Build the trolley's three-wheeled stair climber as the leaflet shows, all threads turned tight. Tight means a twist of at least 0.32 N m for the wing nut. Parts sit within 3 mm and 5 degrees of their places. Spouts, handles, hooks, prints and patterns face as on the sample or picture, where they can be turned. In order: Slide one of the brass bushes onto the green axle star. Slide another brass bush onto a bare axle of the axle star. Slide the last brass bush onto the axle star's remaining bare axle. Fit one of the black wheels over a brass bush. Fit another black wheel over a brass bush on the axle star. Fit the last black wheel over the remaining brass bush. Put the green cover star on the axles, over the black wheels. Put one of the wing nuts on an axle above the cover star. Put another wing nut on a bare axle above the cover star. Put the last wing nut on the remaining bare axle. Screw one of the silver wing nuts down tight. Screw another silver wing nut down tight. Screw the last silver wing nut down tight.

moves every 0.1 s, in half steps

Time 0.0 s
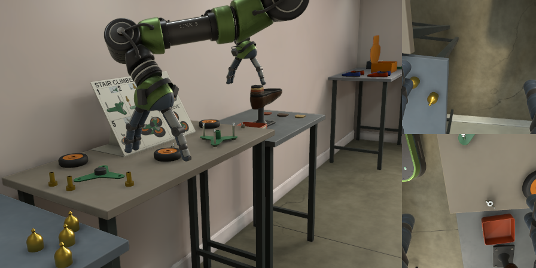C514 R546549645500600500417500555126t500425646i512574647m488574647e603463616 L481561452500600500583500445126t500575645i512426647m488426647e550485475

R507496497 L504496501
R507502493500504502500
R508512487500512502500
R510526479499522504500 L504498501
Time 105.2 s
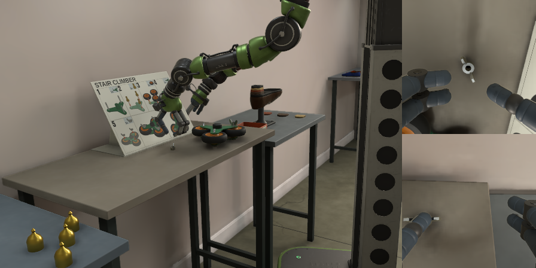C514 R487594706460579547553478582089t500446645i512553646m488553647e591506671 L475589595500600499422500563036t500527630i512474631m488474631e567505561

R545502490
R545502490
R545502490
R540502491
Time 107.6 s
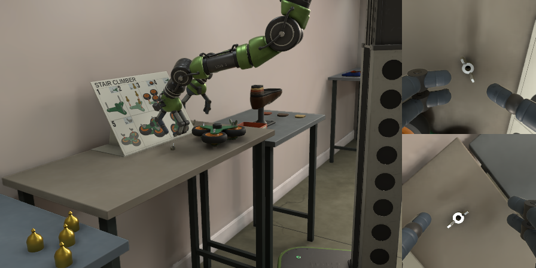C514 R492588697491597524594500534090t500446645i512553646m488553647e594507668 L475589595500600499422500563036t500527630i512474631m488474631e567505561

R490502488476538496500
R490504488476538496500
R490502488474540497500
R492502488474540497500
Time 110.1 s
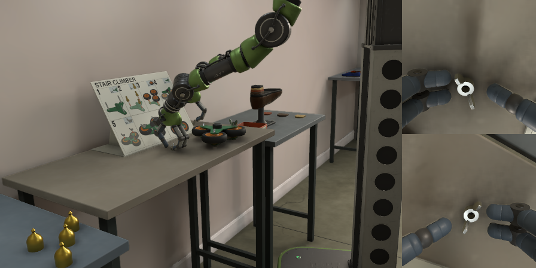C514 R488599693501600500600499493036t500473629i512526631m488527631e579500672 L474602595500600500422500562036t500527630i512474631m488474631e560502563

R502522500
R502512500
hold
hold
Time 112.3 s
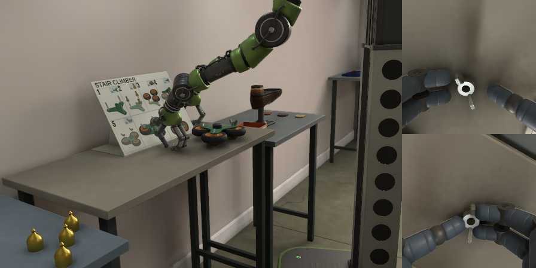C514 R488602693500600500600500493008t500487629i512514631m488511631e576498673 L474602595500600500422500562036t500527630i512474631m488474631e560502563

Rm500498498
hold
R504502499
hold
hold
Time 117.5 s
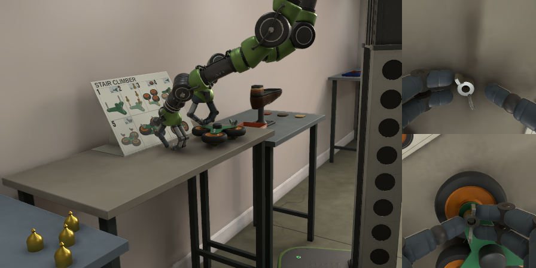C514 R502588627499600501585501552008t500488630i512514632m488511631e599508655 L474602595500600500422500562030t500524630i512477631m488477631e560502563

Lt500495500i500505500m500505500
Lt500495500i500505500m500505500
Lt500495500i500505500m500505500
Lt500495500i500505500m500505500
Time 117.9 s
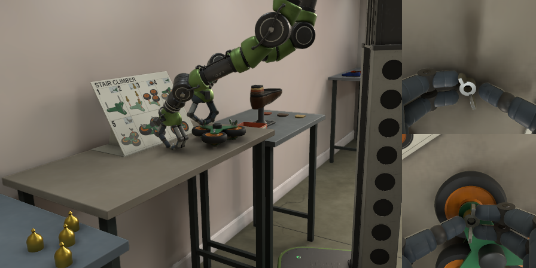C514 R502588627499600501585501552008t500488630i512514632m488511631e599508655 L474602595500600500422500562018t500518629i512482631m488483631e560502563

Lt500495500i500505500m500505500
Lt500495500i500505500m500505500
Lt500495500i500505500m500505500
L502500500t500500499i500501500m500505500
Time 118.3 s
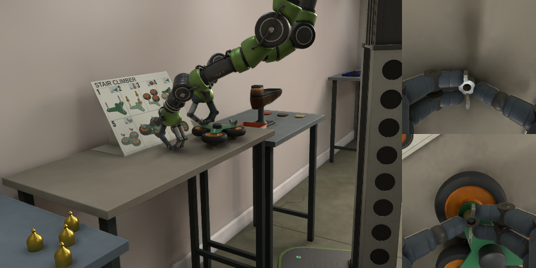C514 R502588627499600501585501552008t500488630i512514632m488511631e599508655 L474602595500600500422500562009t500513630i512487631m488488631e560502563

L502502500t500499499i500501499m500501499
L502504500t500496498i500503498m500502498
hold
Lt500496498
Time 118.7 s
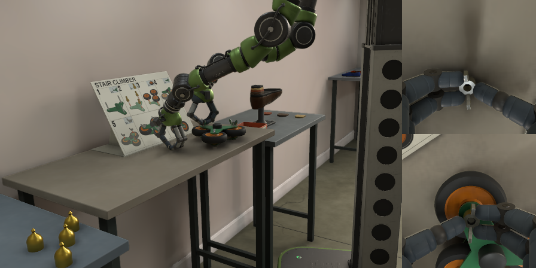C514 R502588627499600500585501552008t500488630i512514631m488511631e599508655 L474602595500600500422500562008t500513629i512487631m488489631e559502563

hold
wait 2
Rt500502499i500496498m500499499 L504486499
R502498500t500501500i500499500m500499500 L504470499500502500500
R502486500t500499500i500501500m500501500 L508452500500512500500
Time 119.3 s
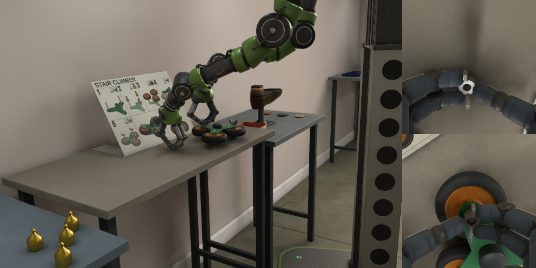C514 R502587627499600501585501552008t500487630i512515632m488511631e599508655 L474600595500600500422500563008t500512629i512487631m488489631e561503563

R500470500t500497500i500503500m500503500 L512444502500522500500
R493444507t500496500i500504500m500504500 L520446504500534500500
R481422513t500492500i500507500m500508500 L526452505500542500500
R463412526t500490500i500508500m500510500 L532462504500546500500
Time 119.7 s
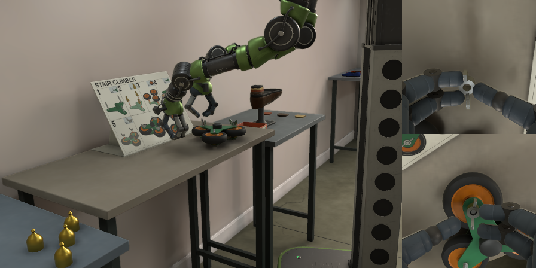C514 R500579628499600500585501552020t500481630i512520632m488517631e600509655 L477592595500600500435500576008t500512629i512487631m488489631e566505561

R449414533i500505499 L534466504502548500500
R451430536500500498500 L536470505502548500500
R460450527 L537470507502548500500
R476470518 L539472507500548500500
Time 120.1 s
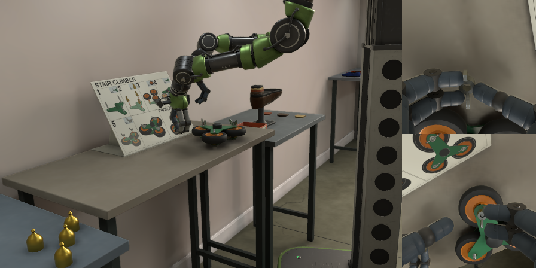C514 R493568633500600500585500552031t500475630i512523631m488523631e594507656 L482587596500600501457499590008t500512629i512487631m488489631e570507559

R490484508 L542474506500548500500
L542474506500548500500
L542476506500548500500
L542478506500548498500
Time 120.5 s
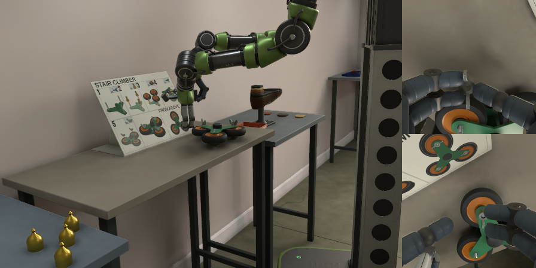C514 R492567634500600501585500552031t500475630i512523631m488523631e593507656 L489583597500600501483499599008t500512629i512487631m488489631e574508559

L542478506500548498500
L542480506500548498500
L542480506500548500500
L544482506500548500500
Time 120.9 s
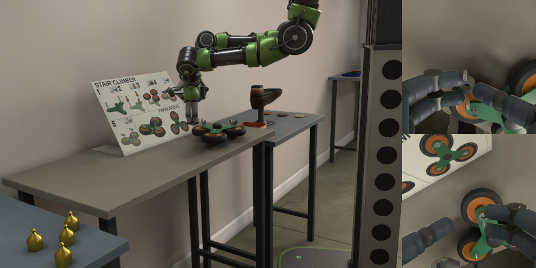C514 R492567634500600501585500552031t500475630i512523631m488523631e593507656 L495580598500600501510499600008t500512629i512487631m488489631e576508558

L544482506500550500500
L542484506500550498500
L539486507500548498500
L539488507500548498500
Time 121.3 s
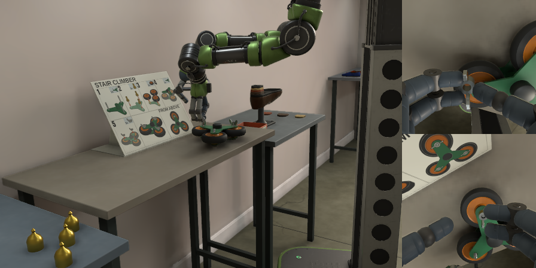C514 R492567634500600501585500552031t500475630i512523631m488523631e593507656 L502578598500600501536499593008t500512629i512487631m488489631e577509558

L539488507500548500500
L540490505500548500500
L540494505500548500500t500498499i500504497m500503498
L536498505500548500500
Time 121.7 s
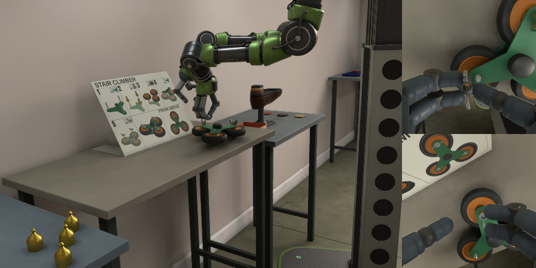C514 R492567634500600501585500552031t500475630i512523631m488523631e593507656 L507576599500600501557499582008t500513629i512487631m488489631e579509559

L534504504500548500500
L528514503500546498500
L524524504500540498500
L516532503500528498500
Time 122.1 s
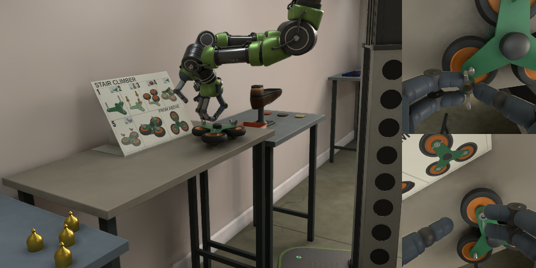C514 R492567634500600501585500552031t500475630i512523631m488523631e593507656 L512579600501600501578499563008t500513629i512487630m488489630e578509560

L510534502
L506526499
hold
L502504500
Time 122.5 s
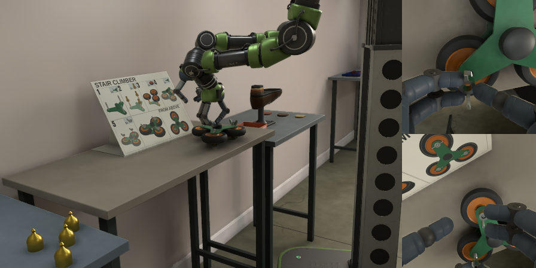C514 R492567634500600501585500552031t500475630i512523631m488523631e593507656 L513583600501600501580498560008t500513629i512487630m488489630e577509560

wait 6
L502498502
hold
hold
L502500500
L504504501502500498500
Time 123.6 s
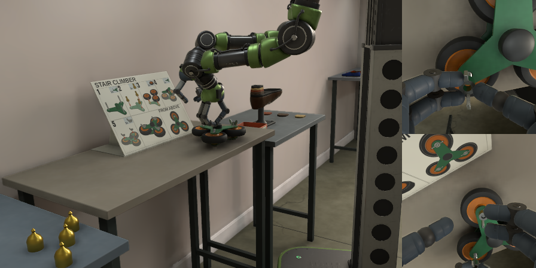C514 R492567634500600501585500552031t500475630i512523631m488523631e593507656 L513583600501600501580498560008t500513629i512487630m488489630e577508560

L504508503
L504508503
L502510500
L502512500
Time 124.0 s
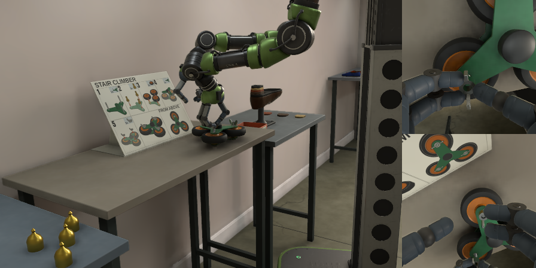C514 R492567634500600501585500552031t500475630i512523631m488523631e593507656 L513585601502600502580497560008t500513629i512487630m488489630e576508561

L502514498
L502514500
L502512500
L502512500
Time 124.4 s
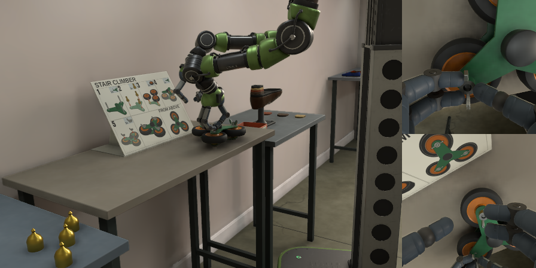C514 R492567634500600501585500552031t500475630i512523631m488523631e593507656 L513587601502600502580497560008t500513629i512487630m488489630e576508561

L502508500
L502498500
hold
hold
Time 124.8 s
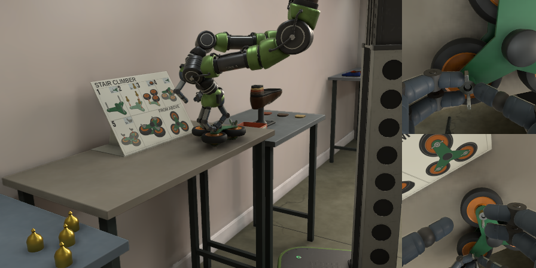C514 R492567634500600501585500552031t500475630i512523631m488523631e593507656 L513587601502600502580497560008t500513629i512487630m488489630e576508561

hold
hold
hold
R501492514502498502500t500498500i500502500m500502500 Lt500498500i500503500
R500484535503494505500t500490502i500510502m500511502 Lt500499500i500501500m500501500
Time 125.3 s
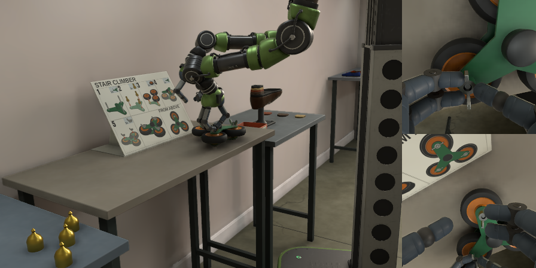C514 R492567635499600501585500552034t500474630i512525631m488525631e593507656 L513587601502600502580497560008t500513629i512487630m488489630e576508561

R497480569506488511500t500482513i500519513m500519513 Lt500501500i500499500m500499500
R495480601509482518500t500483514i500520515m500520515 Lt500502500i500498500m500498500
R495484623512478523500 Lt500503500i500496500m500496500
R497488636514476523500t500493505i500506504 Lt500504500i500495500m500495500
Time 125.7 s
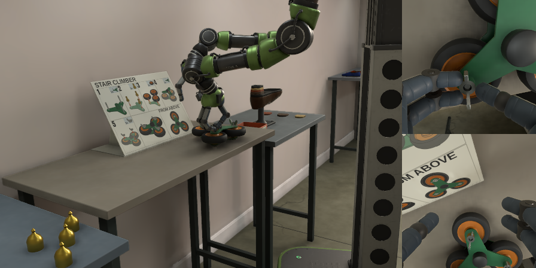C514 R491564650490599505579505561074t500455644i512546646m488546646e596508659 L513587601502600502580497560014t500516630i512484630m488486630e576508561

R501494638516474525500t500496502m500501501 Lt500510500i500490500m500489500
R503496635517472528500 Lt500515500i500485500m500484500
R509500624519470530500 Lt500513500i500488500
R514502608520468532500 L502496500
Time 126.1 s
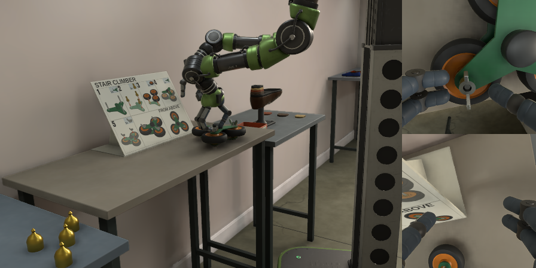C514 R491563672474596511568510573078t500452645i512547646m488547647e602509663 L513587601502600502580497560042t500530630i512471630m488471631e576508561

R523506584520468532500 L504484501
R528510556520468532500 L501466496
R536512523520468532500 L484450479500496500500m500499500
R542514492520466532500 L463442457500492500500
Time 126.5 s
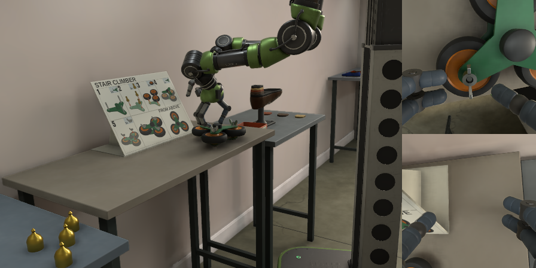C514 R495565681455588515551512585078t500452645i512547646m488547647e611511664 L512582599502600502580497560046t500532630i512469630m488469631e577508560

R548516458520466532500 L438446431500486500500
R554518429518468532500 L420454418498480500500
R556518405519468530500 L406460417498474500500
R560520387517470530500 L403464431498468502500
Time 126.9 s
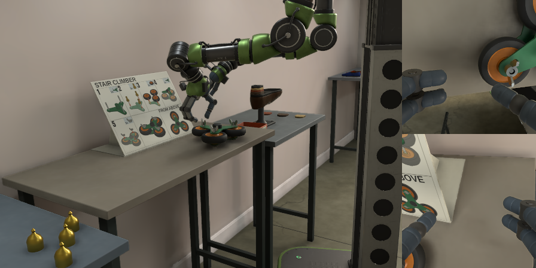C514 R502568669438577514533510594078t500452645i512547646m488547647e624511660 L498575587502600502572497569046t500532630i512469630m488469631e570507558

R560520377515472527500 L424468480498462502500
R559520371514474525500 L455472534498460502500
R555520368514476523500 L492478584498464502500
R553522368512476523500 L521486616498468502500
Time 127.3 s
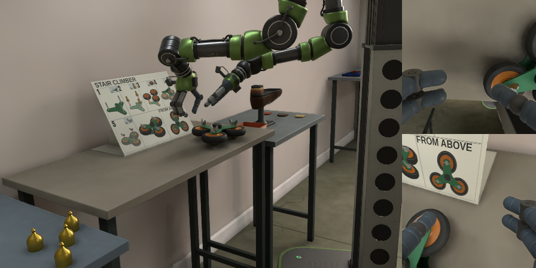C514 R511571648426567511518505598078t500452645i512547646m488547647e637510660 L491571592501600501556499583046t500532630i512469630m488469631e564504559

R550526371512476523500 L541494628498474502500
R544530382510478520500 L553502632500478502500
R533536412508484514500 L556508626500480502500
R520538447 L554518612502482500500
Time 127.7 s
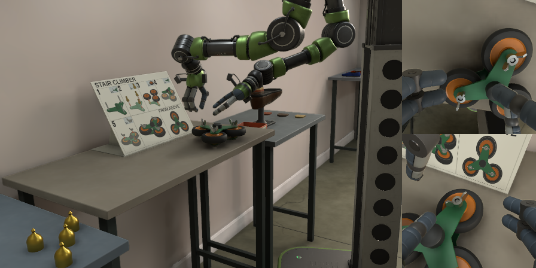C514 R517576631419558506508500600078t500452645i512547646m488547647e640509665 L499571613501600499545500589046t500532630i512469630m488469631e569506564

R511528476501496504500 L542526581502486500500
L526532548
L512526521
hold
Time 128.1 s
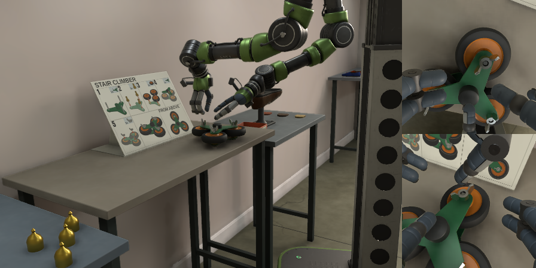C514 R517579629418557505507500600078t500452645i512547646m488547647e639510665 L503576621501600500541500591046t500532630i512469630m488469631e571506566

hold
hold
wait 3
Lt500506506i500495506m500495506
Lt500519514i500482514m500482514
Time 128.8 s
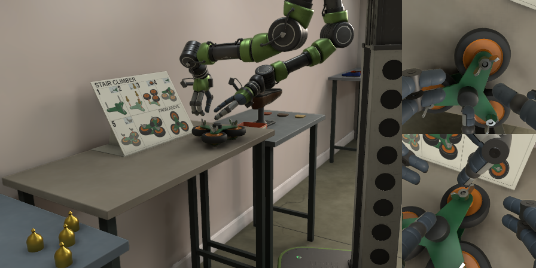C514 R517579629418557505506500600078t500452645i512547646m488547647e639510665 L503576621501600500541500591049t500534631i512468632m488468632e571506566

Lt500533515i500467515m500467515
Lt500532510i500465509m500465509
hold
Lt500511500i500489500m500489500
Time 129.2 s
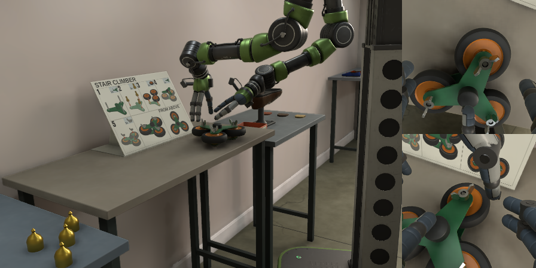C514 R517579629418557505506500600078t500452645i512547646m488547647e639510665 L503576621501600500541500591126t500571647i512428647m488428647e571506566

Lt500505499i500497500m500497500
hold
R500500498 Lt500497499i500505500m500505500
R500508498 Lt500489500i500512500m500512500
R500516498 Lt500489500i500512500m500511500
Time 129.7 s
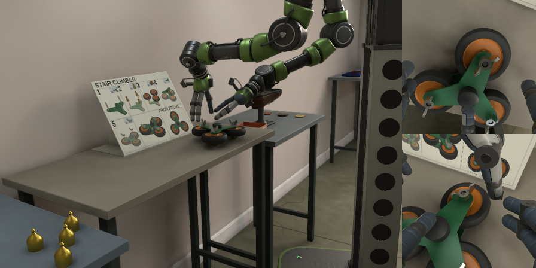C514 R517579629418557505506500600078t500452645i512547646m488547647e639510665 L503576621501600500541500591121t500570646i512432647m488432647e571506566

R502518498 Lt500489499i500511499m500510499
R502516498 Lt500489499i500511499m500510499
R502516498502498498500 Lt500489500i500511500m500511500
R502514500 Lt500488500i500513500m500512500
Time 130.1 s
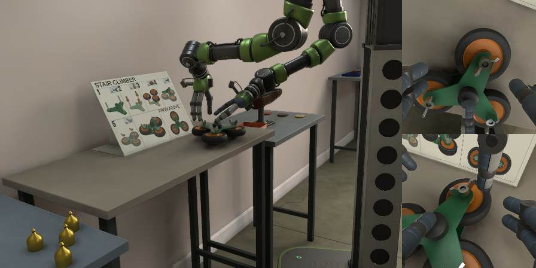C514 R517582628418557505506500600078t500452645i512547646m488547647e638510665 L503576621501600500541500591092t500555645i512447646m488446646e571506566

R504516501507498497500 Lt500488500i500513500m500512500
R506522501509500496500 Lt500488500i500512500m500512500
R506530501511500494500 Lt500496500i500503500m500503500
R508536501512500492500 Lt500484498i500512499m500512499
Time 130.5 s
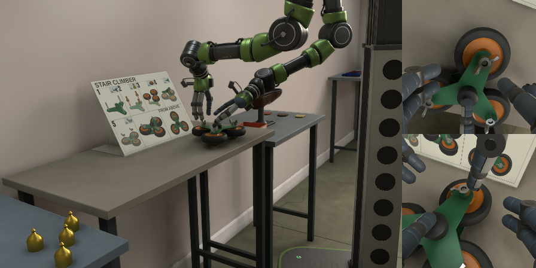C514 R517582628418557505506499600078t500452645i512547646m488547647e637510665 L503576621500600500541500591066t500542645i512460646m488458647e571506567

R507538503512498492500 Lt500497500i500502500m500502500
Lt500486498i500511499m500511499
Lt500504501i500497501m500499501
Lm500498500
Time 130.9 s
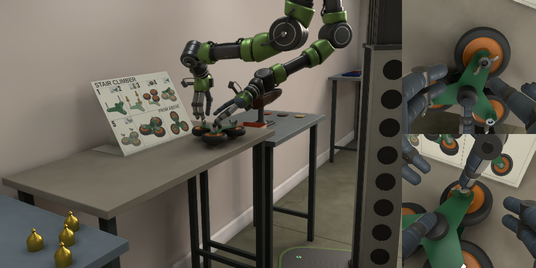C514 R517582628418557505505499600077t500453645i512547646m488547647e636510665 L503576621500600500541500591048t500532645i512467646m488466646e571506567

Rt500498501
Rt500498502 Li500498500m500498500
R509538504514500492500
hold
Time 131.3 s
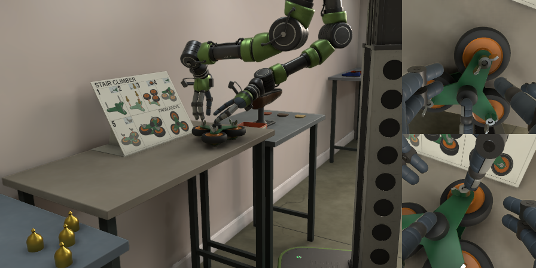C514 R517582628418557504505499600077t500453645i512547646m488547647e637510665 L504576621500600500541500591059t500539646i512462647m488462647e571506567

L496500499
R507538503
Rt500497501 L494502497
hold
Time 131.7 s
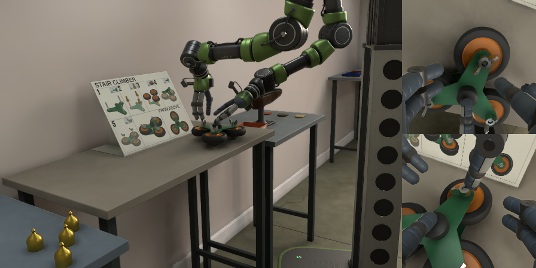C514 R517582628418557505505499600077t500453646i512547646m488547647e637510665 L503576621500600500541500591060t500539646i512462647m488462647e571506567

hold
L498500500
hold
R507540505t500496501 L499506496
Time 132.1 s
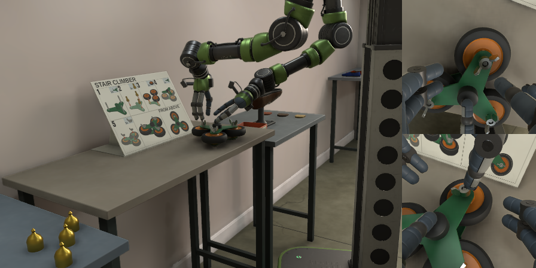C514 R517582628418557505505499600077t500453646i512547646m488547647e637510665 L503576621500600500541500591060t500539646i512462647m488462647e571506567

R507542505516500491500 L500520490
R507544507 L501532482
L501536474
R507544505t500497500 L491530464
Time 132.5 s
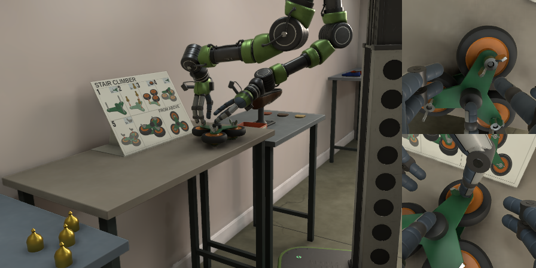C514 R517582629418557505505499600078t500452646i512547646m488547647e637510665 L504580619500600500541500591060t500539646i512462647m488462647e571506566

L475518459
L460510466
L446504482
L442502505
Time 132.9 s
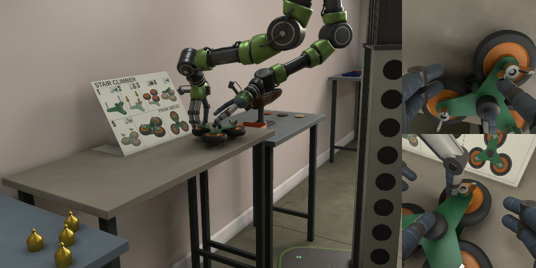C514 R517582629418557505506499600079t500451645i512547646m488547647e637510665 L499582614501600500541499591062t500541646i512462647m488462647e568505565

Rt500498501 L448502529
L467500549
L493500558
L521500551
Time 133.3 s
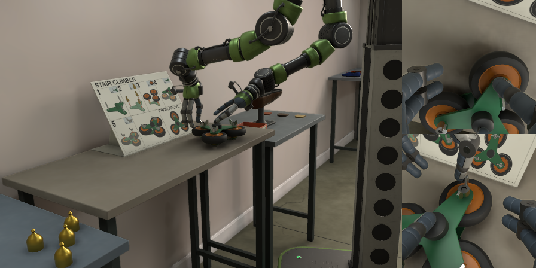C514 R517582628418557505506499600078t500452645i512547646m488547647e637510665 L494582620501600500541500591057t500536646i512462647m488462647e561501570

L544502535
L553502510t500503500
L554504484t500504500
L540502461500500500500t500504500
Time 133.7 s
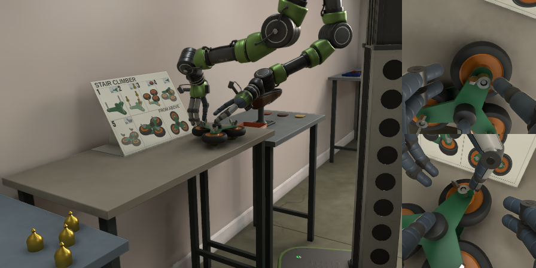C514 R517582629418557505505499600079t500451645i512547646m488547647e637510665 L500582624500600500541500591058t500537645i512462647m488462647e567504569

L518504444t500503500
Rt500499502 L491502441
L464502451
L448502474t500497500
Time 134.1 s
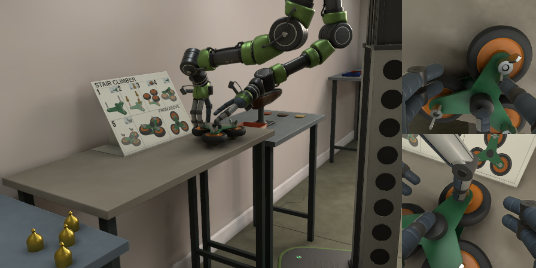C514 R517582629418557505506499600079t500451646i512547646m488547647e637510665 L502582615500600500541500591065t500544646i512462647m488462647e570506565

L439502499t500495500
Rt500499501 L445502524t500494500
L459500547t500495499
Rt500499500 L485500556t500496499
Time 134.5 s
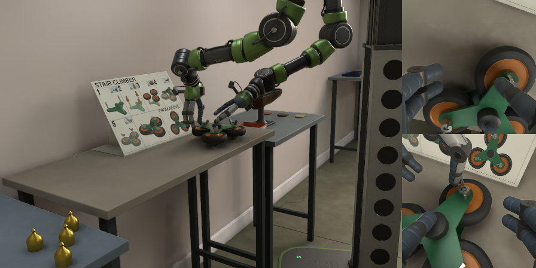C514 R517582628418557505506499600078t500452646i512547646m488547647e637510665 L495583616500600500541500591060t500539645i512462647m488462647e562502568

L514502556
L537502540t500502501
L552502516t500504501
L555502490t500506501
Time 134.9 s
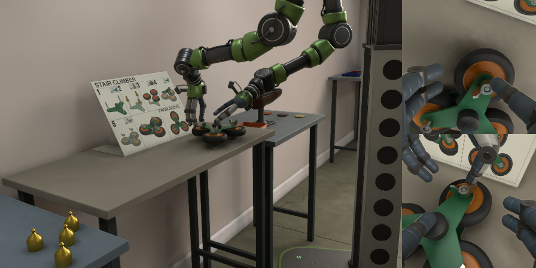C514 R517582628418557505505499600078t500452645i512547646m488547647e637510665 L498583624500600500541500591055t500534645i512462647m488462647e564503570

L545504464t500506501
Rt500499501 L524504449t500505501
L497504440t500502500
L471502450
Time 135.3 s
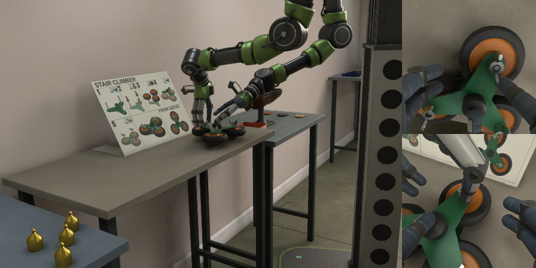C514 R517582629418557505506499600079t500451645i512547646m488547647e636510665 L503583618500600500541500591064t500543646i512462647m488462647e571506566

L449502468t500497500
Rt500500501 L442502495t500495500
L443502520t500493500
L455500543
